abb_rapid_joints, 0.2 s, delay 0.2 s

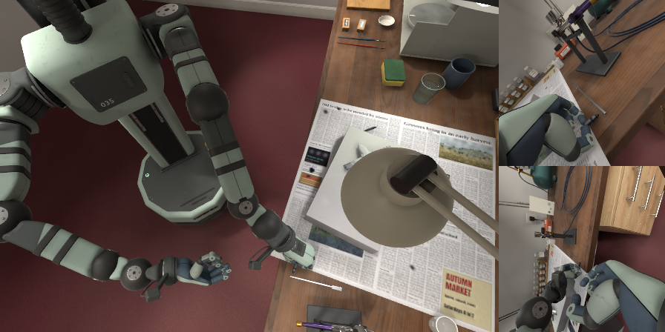R joints 84 24 65 69 -12 -21 54, 630 50 869, 2 97 26, 58 20 -79, 9, tips 15 24 91, 14 55 92, 6 37 63, -8 34 55. L joints 100 -6 6 46 27 -18 32, 712 205 748, 9 -10 -99, -76 -65 0, 0, tips 15 -30 90, 17 -44 91, 5 -37 57, -8 -34 52. Torso joints 620. Camera 744 114 1522, -41 14 -90, 48 87 -9
T_ROB_R: MoveAbsJ [84.5,23.9,65.2,69.1,-12.2,-20.9,53.8], vmax, fine, tool0;
T_ROB_R: g_MoveTo 8.9;
T_ROB_R: Set_thumb [14.5,24.2,90.5];
T_ROB_R: Set_index [14.5,54.8,91.6];
T_ROB_R: Set_middle [5.5,36.7,62.5];
T_ROB_R: Set_ring [-8.2,33.8,55.5];
T_ROB_L: MoveAbsJ [99.7,-6.3,5.6,46.3,27.3,-18.3,32.0], vmax, fine, tool0;
T_ROB_L: g_MoveTo 0.0;
T_ROB_L: Set_thumb [14.6,-29.6,90.1];
T_ROB_L: Set_index [16.6,-44.0,91.5];
T_ROB_L: Set_middle [5.4,-36.9,57.3];
T_ROB_L: Set_ring [-8.4,-33.8,51.6];
Set_torso [619.8];

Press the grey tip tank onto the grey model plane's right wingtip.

T_ROB_R: g_MoveTo 8.7;
T_ROB_R: Set_thumb [14.6,24.5,90.2];
T_ROB_R: Set_index [14.9,54.3,91.5];
T_ROB_R: Set_middle [5.5,36.4,62.2];
T_ROB_R: Set_ring [-8.2,33.9,55.2];
T_ROB_L: MoveAbsJ [101.2,-6.2,5.8,47.6,27.5,-18.6,31.9], vmax, fine, tool0;
T_ROB_L: Set_thumb [15.2,-34.0,88.3];
T_ROB_L: Set_index [17.0,-40.2,89.5];
T_ROB_L: Set_middle [5.4,-36.9,55.2];
T_ROB_L: Set_ring [-8.4,-34.3,49.6];
